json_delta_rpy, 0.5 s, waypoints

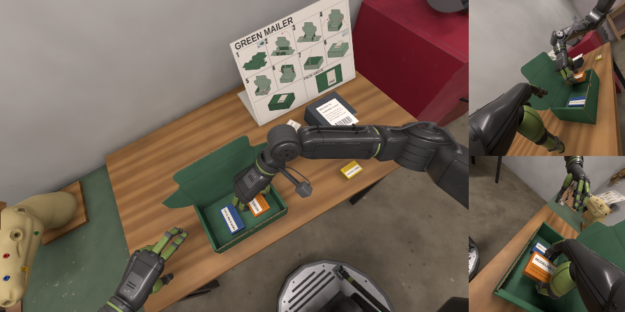R 472 6 92, 0 0 -100, 12 99 0, 45, tips 15 16 124, 24 75 125, 6 75 125, -10 43 56, -22 42 51. L 467 246 153, 24 -44 -87, -43 75 -50, 96, tips 15 12 123, 24 -105 125, 7 -106 125, -10 -41 66, -21 -40 60. Base. Camera 291 74 729, 46 -15 -88, -58 -80 -17

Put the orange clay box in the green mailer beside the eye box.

{"right": {"position": {"x": 4.8, "y": 10.6, "z": -64.4}, "rotation": {"roll": 0.3, "pitch": -0.2, "yaw": -0.1}, "grip": 0.31, "thumb": {"thumb_x": 1.2, "thumb_y": 14.0, "thumb_z": -2.1}, "index": {"index_x": -1.2, "index_y": -6.4, "index_z": -1.0}, "middle": {"middle_x": 0.5, "middle_y": -6.8, "middle_z": -1.7}, "ring": {"ring_x": -0.1, "ring_y": 0.2, "ring_z": -0.1}, "little": {"little_x": 0.3, "little_y": 0.0, "little_z": -0.1}}, "left": {"position": {"x": -0.2, "y": -0.6, "z": 0.3}, "thumb": {"thumb_x": 0.0, "thumb_y": 0.2, "thumb_z": -0.1}, "index": {"index_x": 0.2, "index_y": -1.3, "index_z": -0.1}, "middle": {"middle_x": -0.1, "middle_y": -0.2, "middle_z": 0.0}, "ring": {"ring_x": -0.1, "ring_y": -0.1, "ring_z": 0.2}, "little": {"little_x": 0.3, "little_y": 0.0, "little_z": 0.0}}, "base": {"forward": 0.0, "left": 0.1, "turn_left": 0.0}}
